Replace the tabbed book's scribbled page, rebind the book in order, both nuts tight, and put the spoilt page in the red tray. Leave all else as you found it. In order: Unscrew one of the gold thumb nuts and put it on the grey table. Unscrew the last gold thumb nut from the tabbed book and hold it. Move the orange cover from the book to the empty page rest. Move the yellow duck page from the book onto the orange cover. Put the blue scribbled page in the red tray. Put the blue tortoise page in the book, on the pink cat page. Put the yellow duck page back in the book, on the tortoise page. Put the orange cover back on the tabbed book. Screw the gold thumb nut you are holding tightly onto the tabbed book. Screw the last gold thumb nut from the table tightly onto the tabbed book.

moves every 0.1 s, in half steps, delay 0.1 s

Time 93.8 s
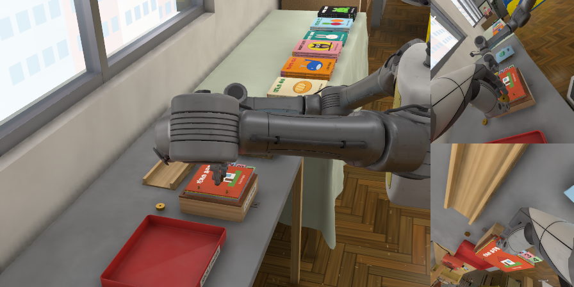C528 R485686575467504406502600504000t518546633i518558635m507549568r489547560e588668624 L489666518501600506483506402017t516468634i526435635m507435634r489453560e491583413

R502480498t503534481 L447468382514500494500t497485496
R502470500t503534481 L445468382514500494500t497485496
R502464500t503534481 L445468384514500494500t497485496
R502462500t503534481 L445468382514500494500t497485496
R502462500t503534481 L447468386514500496500t497485496
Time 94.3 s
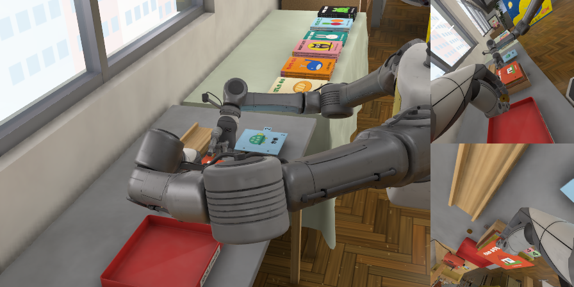C528 R485680575466505406502600504000t518545633i518558635m507549568r489547560e587665626 L474657486507598520484520403016t516467634i526435635m507435634r489453560e508593380

R502470500t503534481 L451470394512500496500t497485495
R502478500t503534481 L458474408510500496500t497485495
Rt503534481 L470480434506500496500t497485495
Rt503534481 L482488460504500498500t497486496
Rt503534481 L492494484t497486496
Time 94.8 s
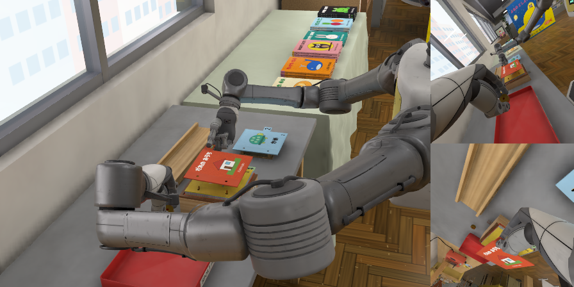C528 R485675575467505406502600504000t518545633i518558635m507549568r489547560e586664627 L463651464510595529484530406016t516467634i526435635m507435634r489453560e516594372

Rt503534481 Lt497486496
R502498500t503534481 Lt497485496
Rt503534481 Lt497485496
Rt503534481 L504498500t497485496i499508498
Rt503534481 Lt497485495
